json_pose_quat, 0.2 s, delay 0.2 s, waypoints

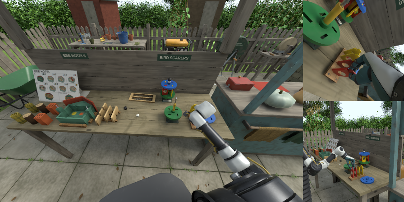R 408 -491 120, -13 -35 -93, 94 -34 0, 4, tips 15 36 124, 24 55 125, 7 55 125, -10 40 60, -21 40 55. Base. Camera 79 -30 689, 70 -22 -68, -30 -95 0
{"arm": {"position": [0.408, -0.491, 0.120], "rotation": [0.109, 0.805, 0.562, -0.156], "gripper": 0.004, "thumb": [0.015, 0.036, 0.124], "index": [0.024, 0.055, 0.125], "middle": [0.007, 0.055, 0.125], "ring": [-0.010, 0.040, 0.060], "little": [-0.021, 0.040, 0.055]}, "base": [0.000, 0.000, 0.000]}

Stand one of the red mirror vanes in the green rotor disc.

{"arm": {"position": [0.428, -0.426, 0.184], "rotation": [0.108, 0.805, 0.562, -0.154], "gripper": 0.000, "thumb": [0.016, 0.047, 0.121], "index": [0.023, 0.050, 0.124], "middle": [0.006, 0.049, 0.123], "ring": [-0.010, 0.040, 0.058], "little": [-0.021, 0.041, 0.052]}, "base": [0.000, -0.001, 0.000]}
